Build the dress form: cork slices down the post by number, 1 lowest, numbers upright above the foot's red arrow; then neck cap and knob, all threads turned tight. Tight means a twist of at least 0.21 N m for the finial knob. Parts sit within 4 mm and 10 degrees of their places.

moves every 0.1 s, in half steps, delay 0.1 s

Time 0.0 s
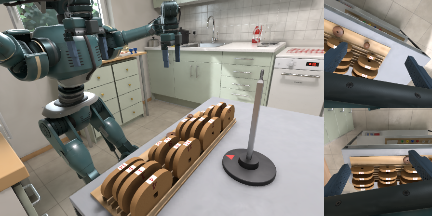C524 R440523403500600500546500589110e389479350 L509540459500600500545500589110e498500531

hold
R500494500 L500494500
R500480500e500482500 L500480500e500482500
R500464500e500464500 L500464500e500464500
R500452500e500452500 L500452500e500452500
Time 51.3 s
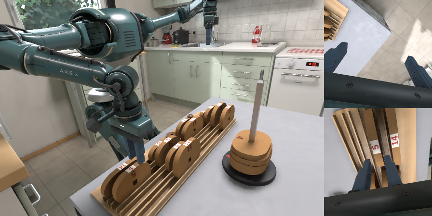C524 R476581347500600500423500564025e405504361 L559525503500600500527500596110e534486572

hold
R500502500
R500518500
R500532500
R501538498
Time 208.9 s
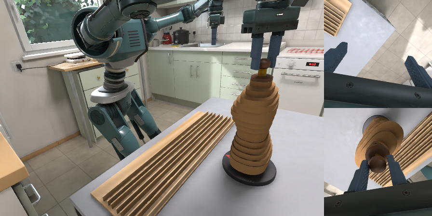C524 R561529364500600500403500474029e486482372 L565525498500600500527500596110e539487566

hold
hold
hold
R500500500500546500500
R500500500500592500500
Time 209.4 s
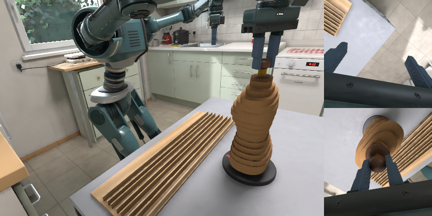C524 R561529364500600500401500485028e486482372 L565525498500600500527500596110e539487566

R500500500500614500500
R500500500500616500500e499492502
R500500500500614500500
R500500500500614500500
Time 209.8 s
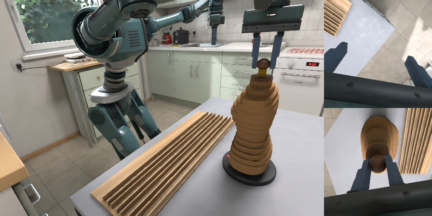C524 R561529364500600500421500562028e486481372 L565525498500600500527500596110e539486566

R497500500500616500500e497494500
R497500500500616500500
R497502500500616500500
R499502502500614500500e499494502
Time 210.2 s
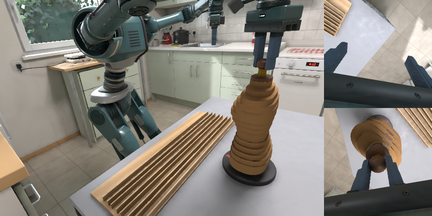C524 R561529364500600500492500600028e486481372 L565525498500600500527500596110e539487566

R499502502502614501500
R499502502502616501500
R498502503502616501500e499494502
R498502503502616501500
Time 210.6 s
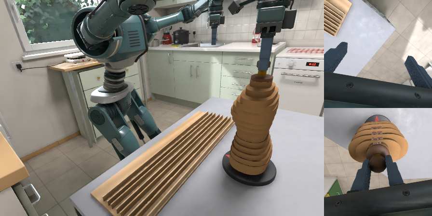C524 R561529364500600500568500574028e486479373 L565525498500600500527500596110e539487566

R498502503502614501500
R498502503502614501500e500492503
R498502503502616501500
R500502503500618500500
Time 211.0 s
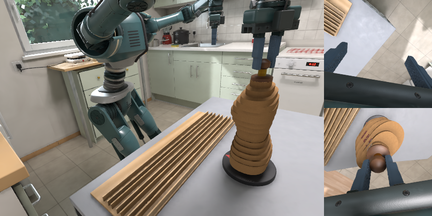C524 R561529364500600500600500502028e486478373 L565525498500600500527500596110e539486566

R500502500500618500500
R500502497500620500500e498490503
R498502496500620500500
R497502498499612502500
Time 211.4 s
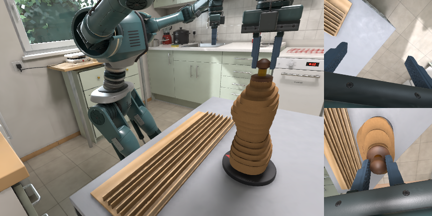C524 R561529364501600500569500428029e486477374 L565525498500600500527500596110e539487566

R497502500499572502500
R499502502500530500500
hold
hold
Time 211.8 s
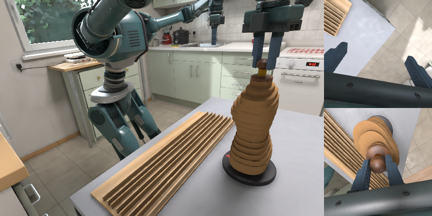C524 R561529364501600499544499410028e486476374 L565525498500600500527500596110e539487566

R499502502502502501516
hold
R500500500
hold
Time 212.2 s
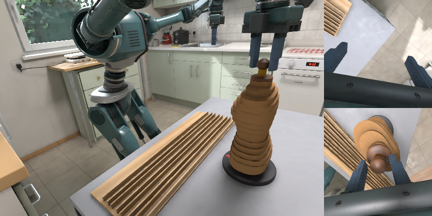C524 R561529364500600500543500410044e486477374 L565525498500600500527500596110e539487566

R500496500
R500476500500494500500
R498454503500486500500
R486442515500476500500e486468505
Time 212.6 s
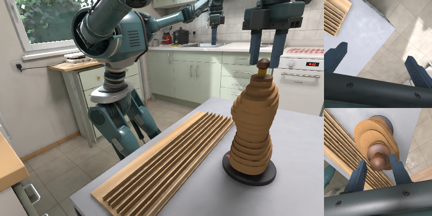C524 R561525364500600500547500412044e486475374 L565525498500600500527500596110e539487566

R471444528500468500500
R451460548500464500500
R436482565500464500500
R431494568500464500500
